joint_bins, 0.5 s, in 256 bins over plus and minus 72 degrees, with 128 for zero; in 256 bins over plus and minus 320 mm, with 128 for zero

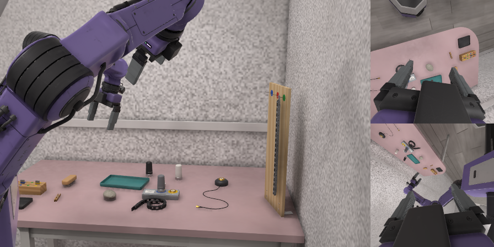R joints 149 32 62 76 27 -100 122, 439 -42 627, -15 73 -67, -77 -51 -38, 94. L joints 152 11 -36 81 23 -98 -149, 411 542 379, -30 8 -95, -58 78 24, 94. Torso joints 770. Base. Camera 200 -950 698, 34 92 -22, 94 -35 0

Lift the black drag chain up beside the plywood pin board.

128 128 128 128 128 128 128 255 108 167 174 129 57 161 146 255 128 128 128 128
